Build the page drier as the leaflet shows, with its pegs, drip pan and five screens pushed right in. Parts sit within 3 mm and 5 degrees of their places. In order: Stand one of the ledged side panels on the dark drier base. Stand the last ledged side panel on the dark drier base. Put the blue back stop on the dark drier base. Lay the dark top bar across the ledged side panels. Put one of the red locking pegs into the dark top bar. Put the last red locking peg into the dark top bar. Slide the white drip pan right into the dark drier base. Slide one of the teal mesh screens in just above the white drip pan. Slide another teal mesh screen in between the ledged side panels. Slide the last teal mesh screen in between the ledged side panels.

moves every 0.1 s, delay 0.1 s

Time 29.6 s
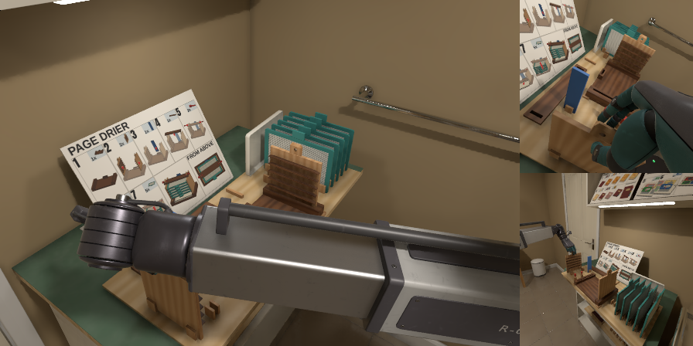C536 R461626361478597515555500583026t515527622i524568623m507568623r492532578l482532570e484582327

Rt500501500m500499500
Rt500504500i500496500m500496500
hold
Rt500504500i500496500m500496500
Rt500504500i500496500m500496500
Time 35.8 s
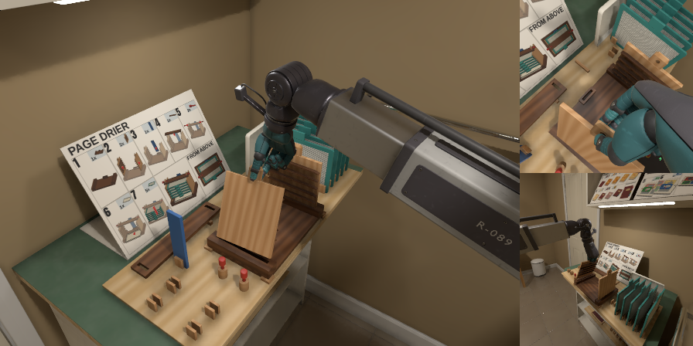C536 R500618417459584465532549581003t515538622i523558622m506556623r492529564l483531557e534569395

R502503504
R502503503
R501502502499500499500
R499503501
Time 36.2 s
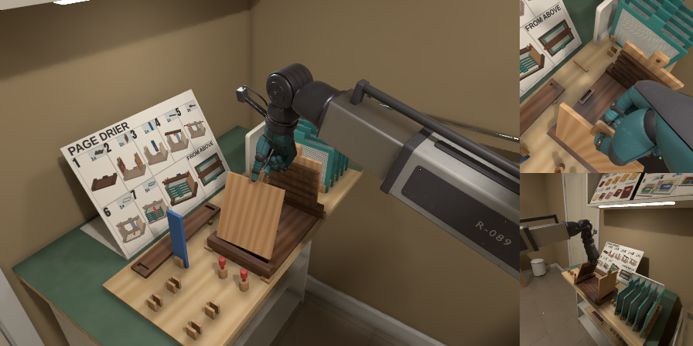C536 R501619418459584464533550580004t515538622i523558622m506556623r492529564l483531557e534570396

R498504501
hold
hold
R500500501
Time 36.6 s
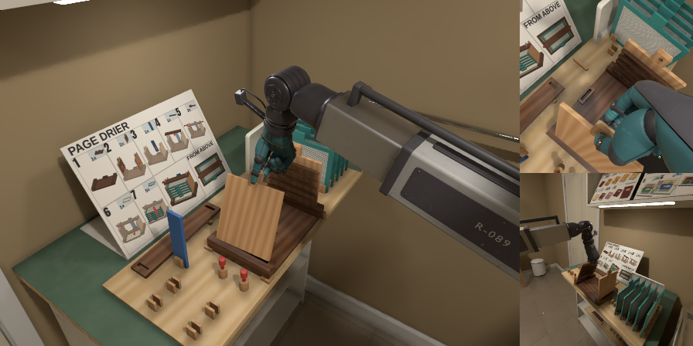C536 R500621418460584464533550580003t515538622i523558622m506556623r492529564l483531557e533571396

hold
hold
R500501501
R499502501499500499500
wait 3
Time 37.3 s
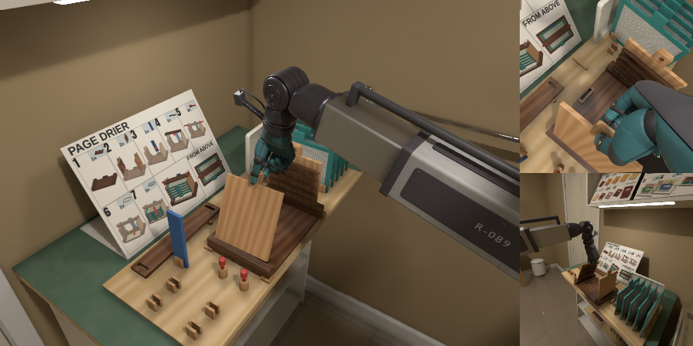C536 R500621418461584463534550580003t514538622i523558622m506556623r492529564l483531557e532571397

R500499501
R501498502500500501500m499488494
R502499503
R503500504500501500500
R502501504
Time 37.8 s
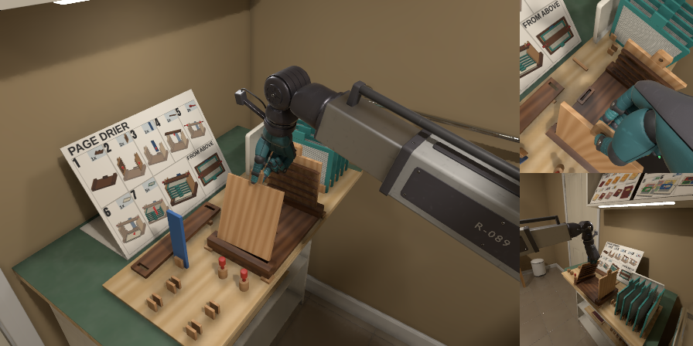C536 R501621419460584464534550580004t514538622i523559622m505555623r492529564l483531557e533571397

R501501503
R498499498503500498500
R494496492507500495500
R490494485511500492500
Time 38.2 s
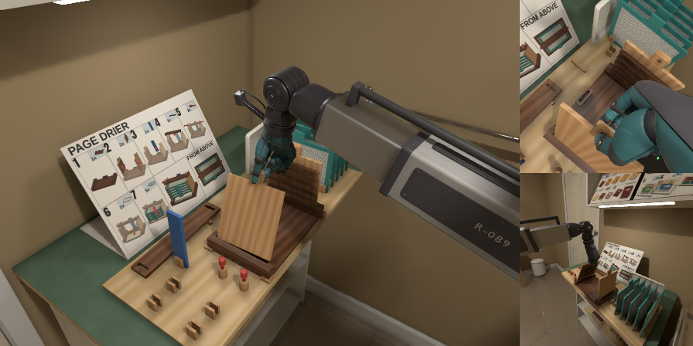C536 R501621418462586466535547581003t514538622i523559622m505556623r492529564l483531557e533571396

R488493481514499491500
R486494479516499490500
R485495479516500490500
R486497480515500490500
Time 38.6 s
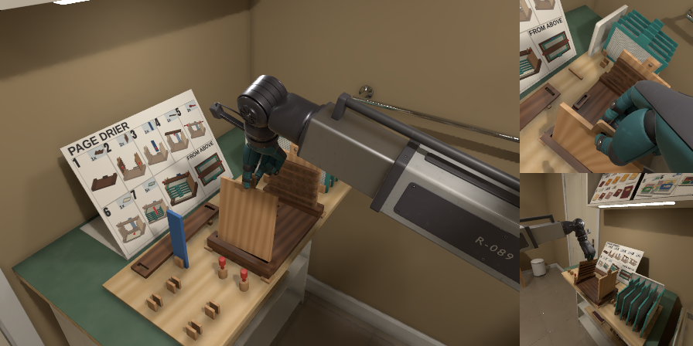C536 R495618410476596488540521589003t514538622i523559622m505555623r492529564l483531557e521570378

R488498482513499491500
R491499486510499493500
R494500491507500495500
R497500496504500498500
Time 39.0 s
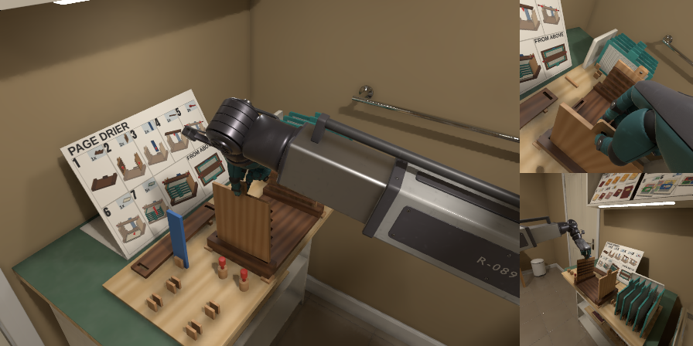C536 R492618404486599502540504591003t514539622i523559622m505555623r492529564l483531557e514573368

hold
hold
hold
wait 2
R498500503
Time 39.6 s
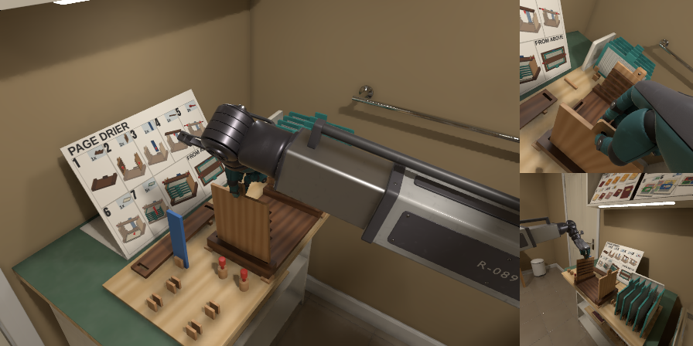C536 R491618403486599504540502591003t514539621i523559622m505555623r492529564l483531557e513574365

R497500504
R497500504
hold
R501501501501500502500
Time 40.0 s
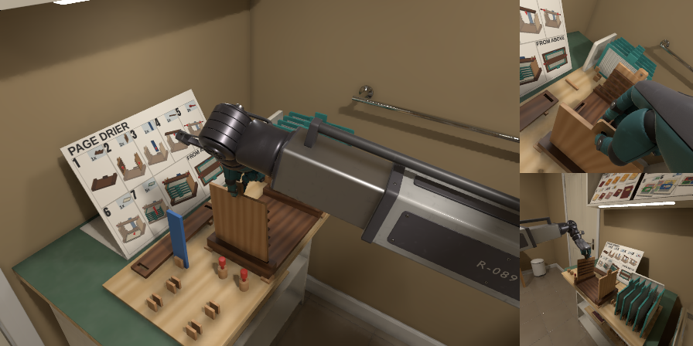C536 R490618404486599504540502591003t514539621i523559622m505555623r492529564l483531557e512574366

R504502499
R505502498502500503500
R505502498502500503500
R504503499
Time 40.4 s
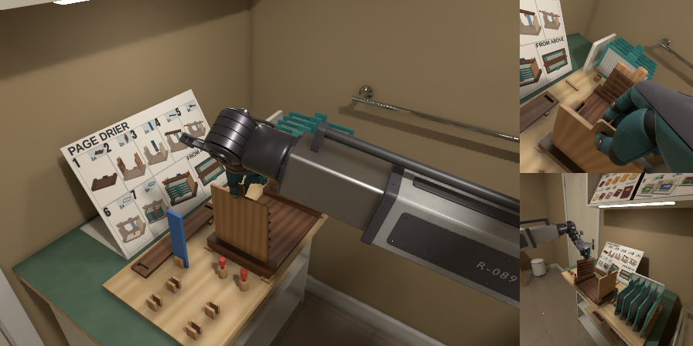C536 R491619404483598507540501592003t514539621i523559622m505555623r492529564l483531557e515575364

R503504500500500501500
R501504500
R501505501
R501505501
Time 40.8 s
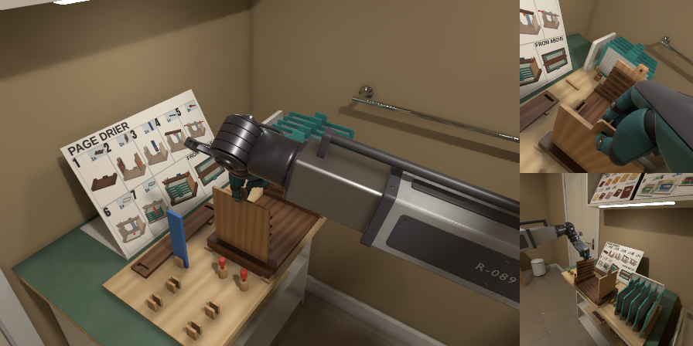C536 R492621403482598507540501592003t514539621i523559622m505555623r492529564l483531557e516577363

R501505501
R500505501
R500505501
hold
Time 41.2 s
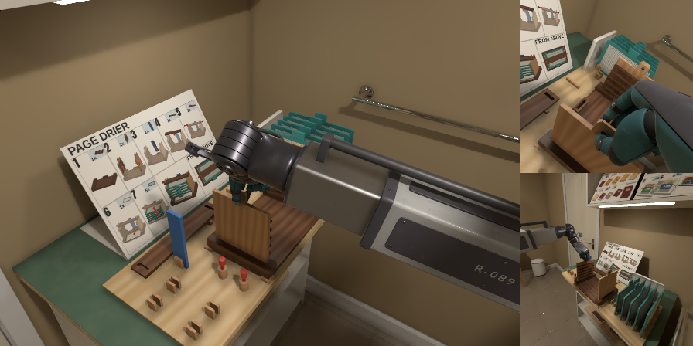C536 R492623403482598507540501592003t514539621i523559622m505555623r492529564l483531557e517579363

R500499501
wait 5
Rt500513495m500489495
R501501501t500505498i500499500m500495498r500500499
Rt500499500i500501500m500501500r500501500l500501500
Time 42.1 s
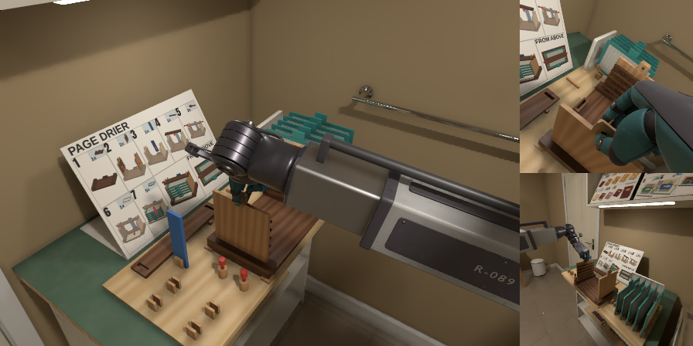C536 R492623403482598507540501592003t514539621i523559622m505555623r492529564l483531557e516579363

R500500501r499500500l499500500
Ri500501500m500501500r500500499l500499500
Rt500499500i500501500m500501500r500499500l500499500
Rt500498500i500503500m500502500l501500500
Rt500492499i500507500m500508499r500500503l501500502
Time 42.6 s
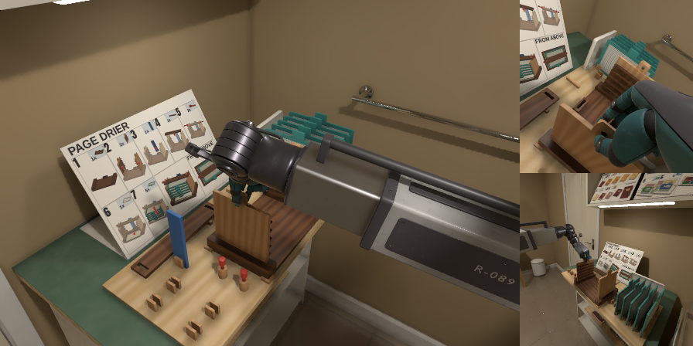C536 R492623403482598507540501592008t514536622i523561622m505558624r492528564l482531556e517579363

Rt500492500i501509501m500510499l501499505
Rm501507499r499502507l500500506
R500499502t501497501m501503500r500501506l499501510
R500489502
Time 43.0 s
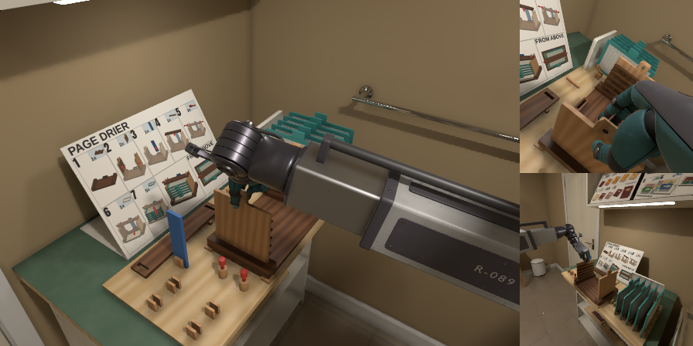C536 R492623403482598507540501592025t514528622i524570623m506567623r492529571l482531563e517579363

R500476501i500499500r500501503l500501505
R496467501500501501500r500501503l500501502
R488465501500503501500i500498500r499501503l501501502
R469480498500505501500i500498500r499501503l500501502
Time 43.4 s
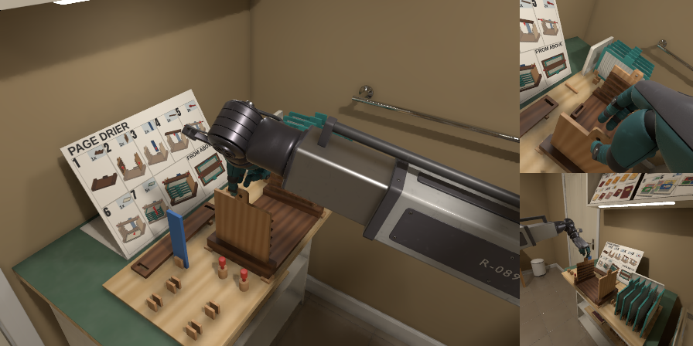C536 R490611403481598507542501591025t515528622i524569623m506567623r492530575l482532568e514568363

R449501493500507501500l500501502
R439519489500508501500
R439528488501507500500r500500501
R450531491501506500500l501500501
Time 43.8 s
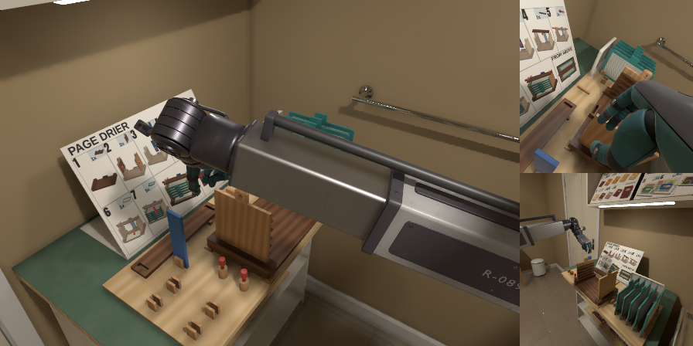C536 R470614399481598509550501586024t515528622i524567623m506567623r491531578l481532569e496569362

R464530495501506499500
R481520498
R493509500l500500501
hold
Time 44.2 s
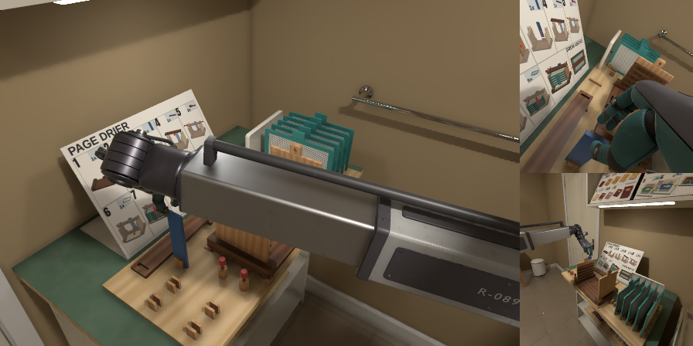C536 R457625397483598512556499583024t515528622i524567623m506567623r491531579l482532570e477580360

hold
hold
hold
R501513501
R501524501t500502500i500499500m500498500
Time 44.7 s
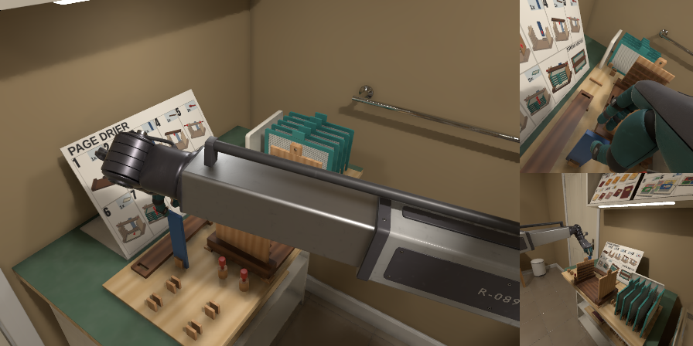C536 R457625397483598512556500583024t515528622i524567623m506567623r491531579l481532570e478581360

R501520501t500506500i500496500m500495500
hold
Rt500505500i500495500m500495500
Rt500505500i500495499m500495500
